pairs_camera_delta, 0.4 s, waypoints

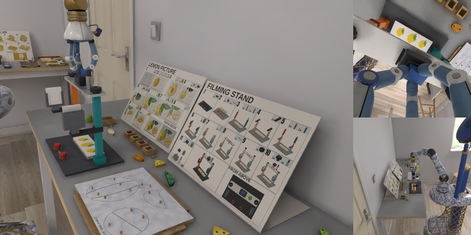R -311 -159 964, -2 95 31, 53 28 -80, 16, tips 0 -14 145, 16 9 145, -14 8 146. Base. Camera 476, 4 -94 -33

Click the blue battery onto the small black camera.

position x=+0 y=+8 z=+2 rotation rx=+0.0 ry=+0.0 rz=+0.1 grip=-15 thumb thumb_x=+0 thumb_y=+15 thumb_z=-8 index index_x=-24 index_y=-11 index_z=-14 middle middle_x=+24 middle_y=-10 middle_z=-15 | base forward=+0 left=+0 turn_left=+0.0
